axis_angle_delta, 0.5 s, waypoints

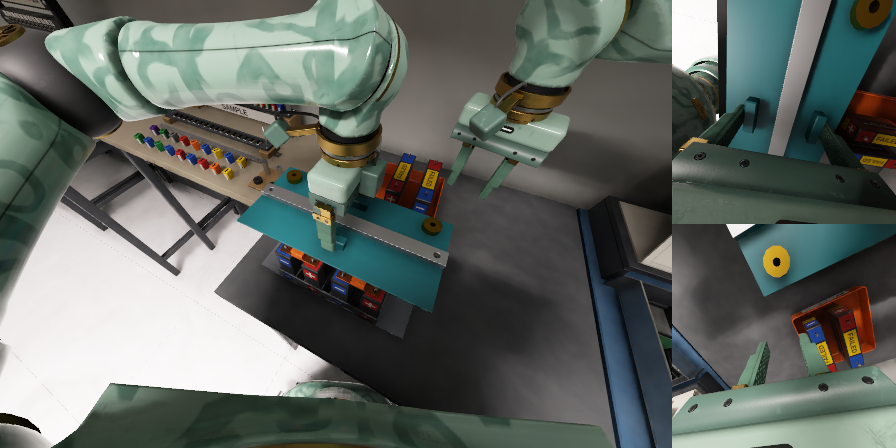R 456 -196 199, 0 0 -100, 56 83 0, 42. L 389 6 177, 0 0 -100, 92 -40 0, 99. Base. Head 4 53. Camera 166 5 454, 60 4 -80, 7 -100 0

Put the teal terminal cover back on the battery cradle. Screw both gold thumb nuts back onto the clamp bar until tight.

right position: -0.1 0.0 0.0; rotation: 0.07 -0.82 -0.57 0.1
left position: 0.0 0.0 -0.4; rotation: -0.35 -0.93 0.07 0.2; gripper: 8.9
base: 0.0 0.0 0.0
